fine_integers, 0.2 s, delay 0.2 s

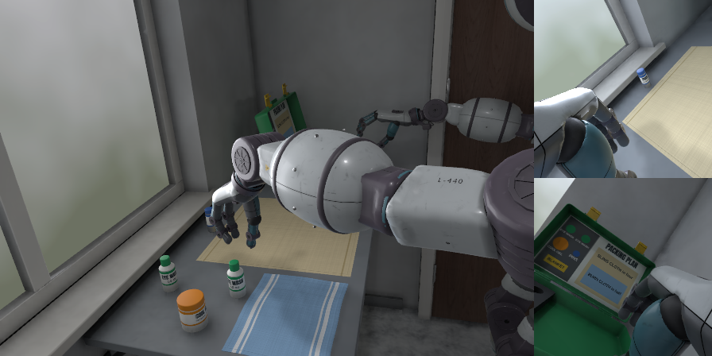R 475 -494 115, 62 -5 -79, 78 -7 62, 55, tips 21 20 153, 30 96 155, 6 96 154. L 692 283 122, 0 -6 -100, -92 39 -2, 36, tips 21 -30 153, 29 -86 155, 5 -86 154. Base. Camera 355 994 560, 32 -87 -36, -95 -31 -9
47496,-49384,11497,19029,17497,6054,5521,2123,2020,15345,2969,9563,15470,571,9598,15443,69171,28293,12161,17096,-25915,729,3614,2129,-2985,15282,2933,-8636,15479,534,-8641,15440,0,0,0

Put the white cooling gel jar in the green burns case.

47515,-49400,11481,19042,17511,6022,5570,2141,2006,15345,2973,9535,15466,584,9566,15445,72393,38189,12302,16331,-26658,201,3616,2131,-2925,15359,2933,-8632,15481,534,-8637,15444,-1,-2,-1
